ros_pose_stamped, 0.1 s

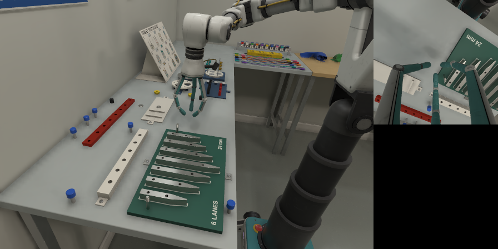R 463 -111 81, 0 -1 -100, 3 100 -1, 30, tips 0 -22 199, 18 11 200, -18 10 200. Base. Camera 378 591 473, 11 -84 -54, -98 -17 7
pose: {position: {x: 0.4630, y: -0.1111, z: 0.0810}, orientation: {x: -0.017, y: -1.000, z: 0.007, w: 0.001}}
gripper: {position: 0.0297}
thumb: {thumb_x: 0.0000, thumb_y: -0.0218, thumb_z: 0.1994}
index: {index_x: 0.0182, index_y: 0.0107, index_z: 0.1997}
middle: {middle_x: -0.0181, middle_y: 0.0103, middle_z: 0.1997}
base: {forward: 0.0000, left: 0.0000, turn_left: 0.000}

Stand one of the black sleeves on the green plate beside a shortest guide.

pose: {position: {x: 0.4590, y: -0.1844, z: 0.0808}, orientation: {x: -0.017, y: -1.000, z: 0.009, w: 0.002}}
gripper: {position: 0.0302}
thumb: {thumb_x: 0.0000, thumb_y: -0.0219, thumb_z: 0.1992}
index: {index_x: 0.0191, index_y: 0.0108, index_z: 0.1999}
middle: {middle_x: -0.0190, middle_y: 0.0104, middle_z: 0.1999}
